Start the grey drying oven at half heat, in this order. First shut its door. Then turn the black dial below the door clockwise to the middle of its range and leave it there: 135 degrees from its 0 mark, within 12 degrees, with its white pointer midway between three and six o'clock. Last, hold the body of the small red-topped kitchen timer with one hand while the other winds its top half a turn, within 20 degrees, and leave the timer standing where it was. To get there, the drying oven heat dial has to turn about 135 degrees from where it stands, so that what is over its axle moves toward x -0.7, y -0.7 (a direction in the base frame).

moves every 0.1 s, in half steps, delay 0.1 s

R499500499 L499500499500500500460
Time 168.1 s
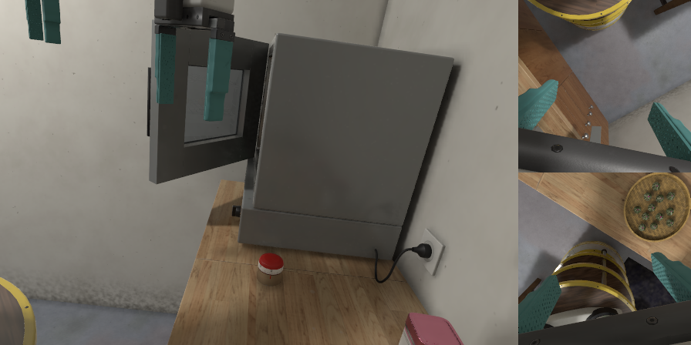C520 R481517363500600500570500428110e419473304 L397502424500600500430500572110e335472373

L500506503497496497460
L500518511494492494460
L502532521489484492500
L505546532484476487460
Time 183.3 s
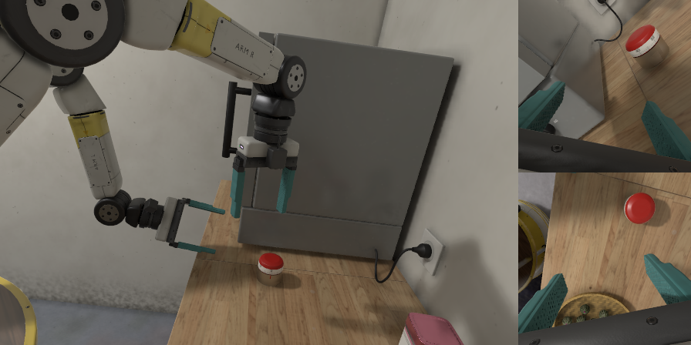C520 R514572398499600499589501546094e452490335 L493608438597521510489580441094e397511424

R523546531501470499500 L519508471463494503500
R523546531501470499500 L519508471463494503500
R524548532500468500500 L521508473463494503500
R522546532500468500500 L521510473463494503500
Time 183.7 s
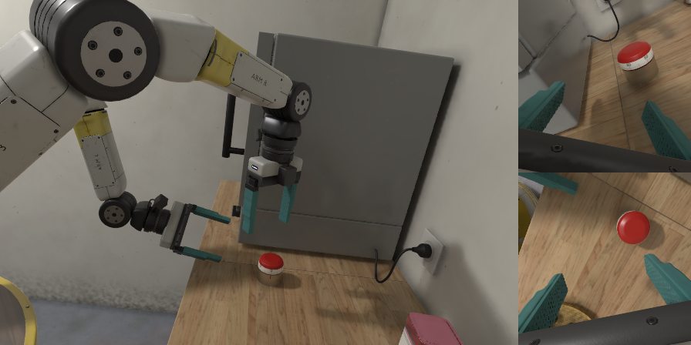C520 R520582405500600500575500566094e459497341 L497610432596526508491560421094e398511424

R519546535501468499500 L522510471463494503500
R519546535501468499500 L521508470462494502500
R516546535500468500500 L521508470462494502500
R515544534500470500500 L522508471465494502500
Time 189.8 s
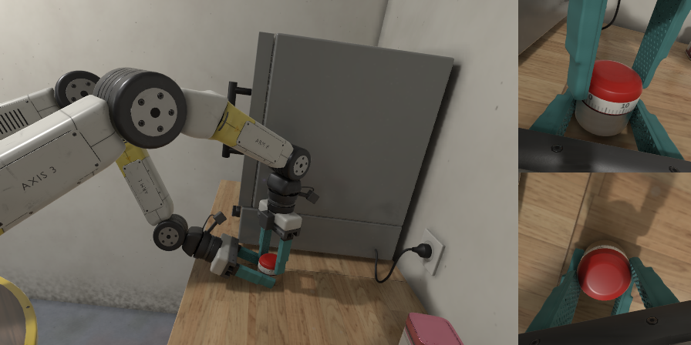C520 R527615418500600500545500411060e463517364 L529622418594533499499500400061e412529425

R499500499500594500500
R499500499499590499500
R500500497499574499500
R500500497499554499500
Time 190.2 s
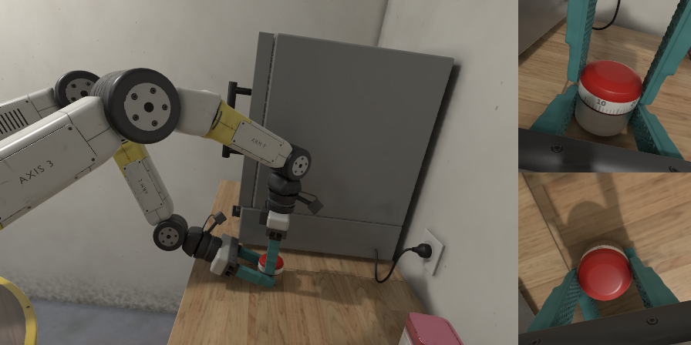C520 R527615419499600500478500403060e460518368 L529622418594533499499500400061e412529425

R499500496499528499500
hold
R500500497499502499500
hold
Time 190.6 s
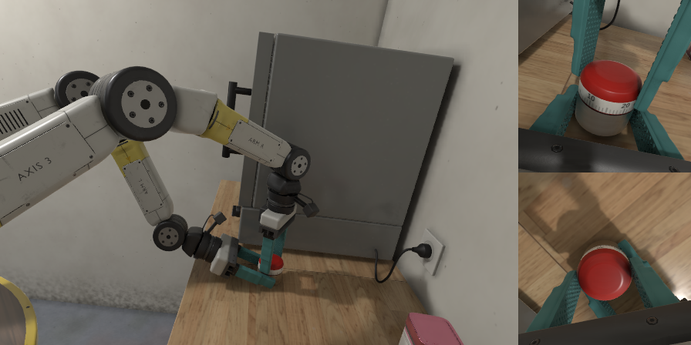C520 R527615418500600500454500411060e458518369 L529622418594533499499500400061e412529425

hold
R500500497499500499524 L497498500501500499523
hold
hold
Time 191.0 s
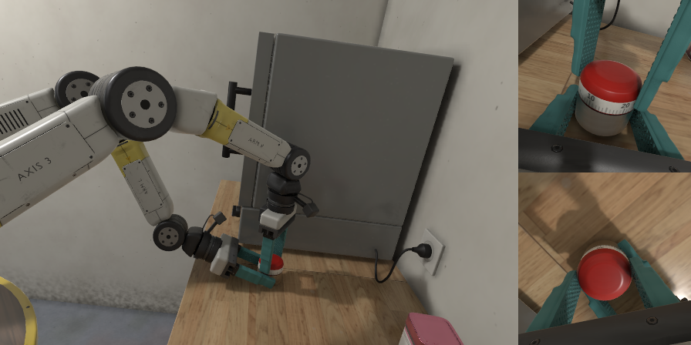C520 R527615419500600500454500411060e458518369 L529622418595533499499500400061e412529426

hold
hold
hold
R496496499500500500526 L497498497500500500526
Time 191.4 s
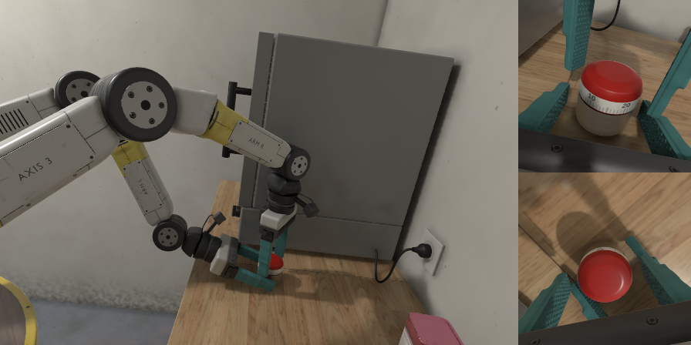C520 R527615418500600499454500411084e458518370 L529622419595532499499500400084e412529426

R496484499 L486494497
R499470499 L473486499
R499446499 L450476499
R497424497 L429468498e456460513
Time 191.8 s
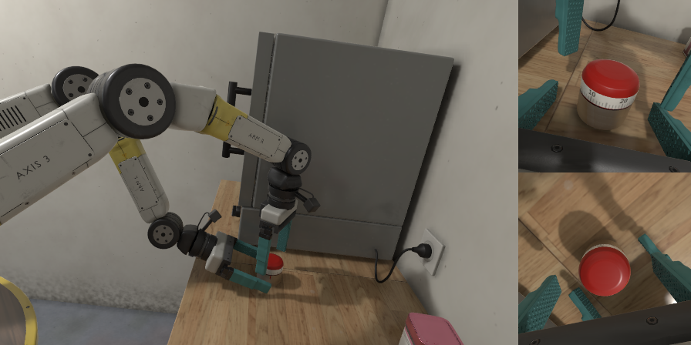C520 R527611418500600499454499411110e458517369 L525620418595533499499500400110e410527426

R491408489 L416464491e449452512
R484406479 L414460486e448450505
R480414472 L418460479e452450498
R477426469 L428462477e457454492
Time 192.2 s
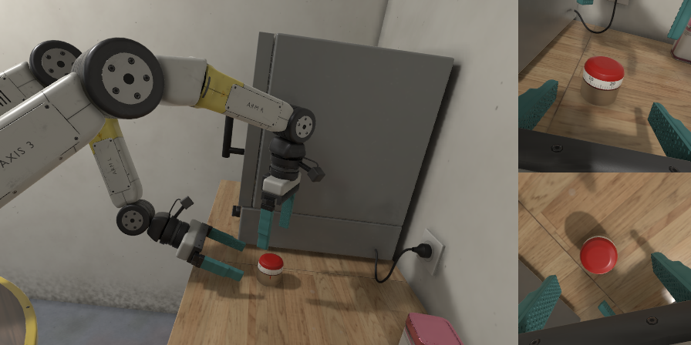C520 R525591416500600500454500411110e455510365 L507612417595533500500500400110e400516427

R483446475 L447472480e469468495
R488466483 L466484486
R494484492 L484494493
R496494496
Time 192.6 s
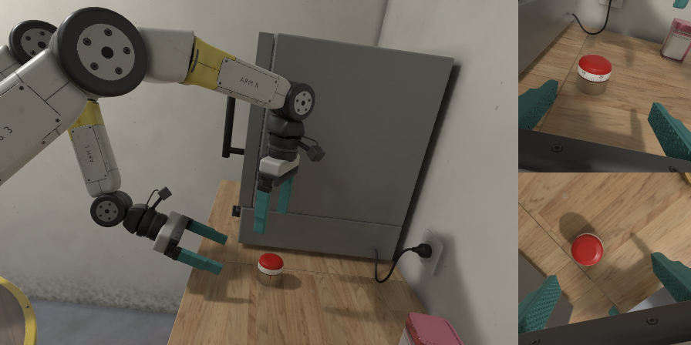C520 R522581411500600500454500411110e450502360 L497607413595533499499500400110e392508425

hold
hold
hold
hold
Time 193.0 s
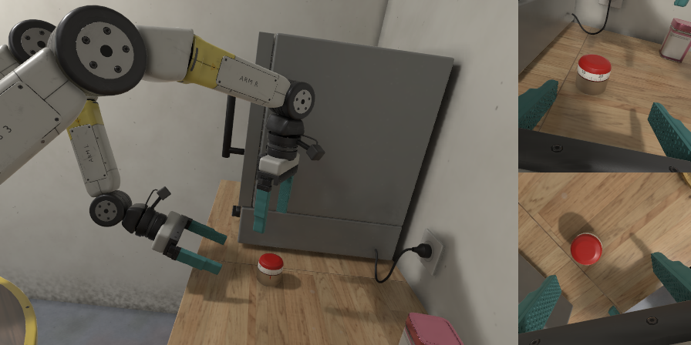C520 R522581411500600499454499411110e450502360 L497607413595533499499500400110e392508425

hold
hold
hold
hold
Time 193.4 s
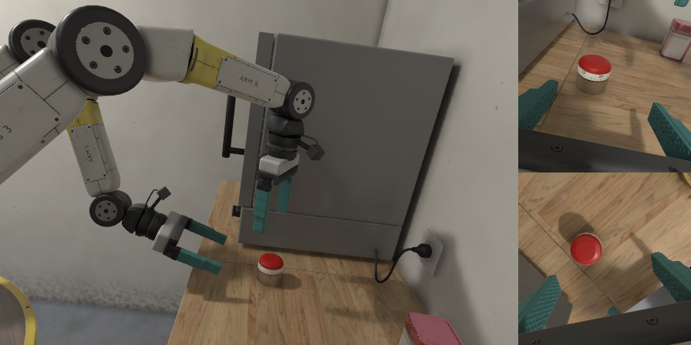C520 R522581411500600499454499411110e450502360 L497607413595533499499500400110e392508425

hold
L499498499
done
